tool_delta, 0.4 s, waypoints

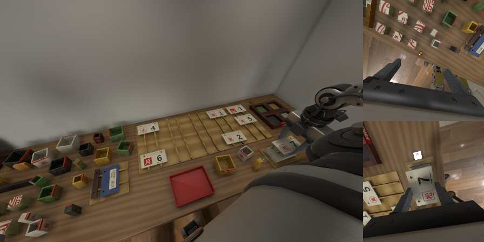R 406 405 285, 0 100 0, 31 0 -95, 57. L -401 332 -20, 0 100 0, 86 0 52, 110. Base. Head -31 45. Camera 486, 0 71 71, 100 0 0

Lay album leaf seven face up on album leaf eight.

R500500506500500500497 L500499500 B500500500 E503500
